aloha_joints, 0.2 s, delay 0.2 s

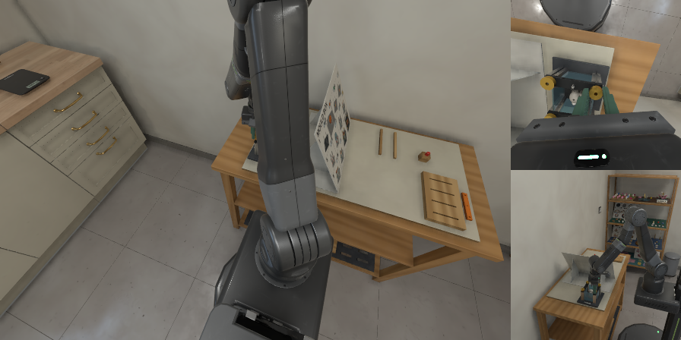R joints -39 36 100 0 43 -155, 434 218 134, 0 0 -100, -24 97 0, 24. Torso joints 498. Base. Camera -102 27 728, 53 20 -82, 35 -94 0
[-0.678, 0.636, 1.751, -0.001, 0.750, -2.702, 0.22, 0.498, 0.000, 0.000, 0.000]

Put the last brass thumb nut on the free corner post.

[-0.679, 0.650, 1.754, -0.001, 0.733, -2.702, 0.01, 0.498, 0.000, 0.000, 0.000]
